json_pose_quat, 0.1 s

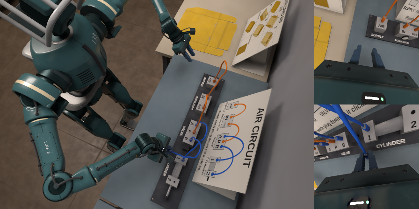R 521 -145 923, 36 26 -90, -1 -96 -28, 12. L 437 347 971, 61 -1 -79, -1 -100 0, 32. Base. Camera 604 -342 1836, -22 38 -90, 91 41 -5
{"right": {"position": [0.521, -0.145, 0.923], "rotation": [0.139, -0.973, 0.030, -0.179], "gripper": 0.012}, "left": {"position": [0.437, 0.347, 0.971], "rotation": [0.001, 0.947, -0.006, 0.322], "gripper": 0.032}, "base": [0.000, 0.000, 0.000]}

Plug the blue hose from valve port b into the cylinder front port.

{"right": {"position": [0.520, -0.182, 0.957], "rotation": [0.103, -0.965, 0.024, -0.239], "gripper": 0.000}}
